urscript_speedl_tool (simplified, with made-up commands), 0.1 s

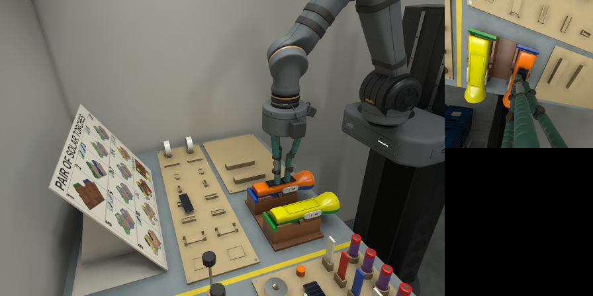R 127 433 625, -1 100 0, -97 0 23, 16. Base. Camera 1324, -3 48 88, 100 6 0

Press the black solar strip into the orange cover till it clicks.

speedl(in_tool([0.000, 0.000, 0.000, 0.00, 0.00, 0.00]), a=5)
rq_move(223)
set_base([0.000, 0.000, 0.00])
